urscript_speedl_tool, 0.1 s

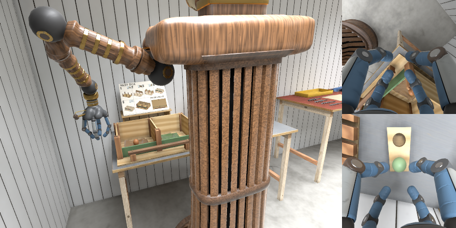R 212 558 1799, 0 100 0, -98 0 19, 63, tips 0 -41 179, 41 0 179, 0 41 179, -42 0 179. L -449 414 1015, 0 100 0, -98 0 -21, 44, tips 0 32 179, 31 0 179, 0 -32 179, -31 0 179. Base. Camera 683, -2 30 96, 100 7 0

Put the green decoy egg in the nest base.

speedl(in_tool([0.004, -0.004, 0.075, 0.00, 0.00, 0.00]), a=5) # right
rq_move(172) # right
set_thumb([0.000, 0.000, 0.000]) # right
set_index([0.000, 0.000, 0.000]) # right
set_middle([0.000, 0.000, 0.000]) # right
set_ring([0.000, 0.000, 0.000]) # right
speedl(in_tool([0.000, 0.000, 0.000, 0.00, 0.00, 0.00]), a=5) # left
rq_move(198) # left
set_thumb([0.000, 0.000, 0.000]) # left
set_index([0.000, 0.000, 0.000]) # left
set_middle([0.000, 0.000, 0.000]) # left
set_ring([0.000, 0.000, 0.000]) # left
set_base([0.000, 0.000, 0.00])
